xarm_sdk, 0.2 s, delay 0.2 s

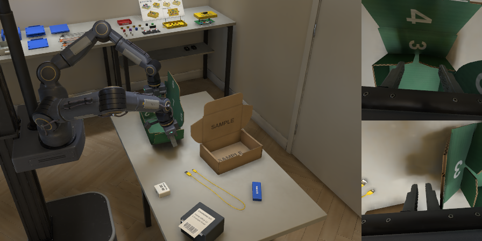R 568 -244 68, 24 0 -97, 2 100 0, 14. L 572 100 80, 1 0 -100, 100 -1 1, 65. Base. Camera 194 -1553 1085, 25 80 -55, 95 -31 -2
right.set_servo_cartesian([568.4, -243.8, 67.9, 179.9, 14.0, 179.0])
right.set_gripper_position(107)
left.set_servo_cartesian([572.4, 99.5, 80.2, 179.3, 0.0, 89.2])
left.set_gripper_position(505)
base.move(0.0, 0.0, 0.0)

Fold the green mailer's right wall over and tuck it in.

right.set_servo_cartesian([571.0, -209.2, 95.9, 173.5, 15.9, 179.3])
right.set_gripper_position(108)
left.set_servo_cartesian([568.5, 99.0, 70.6, 180.1, 0.1, 89.0])
left.set_gripper_position(508)
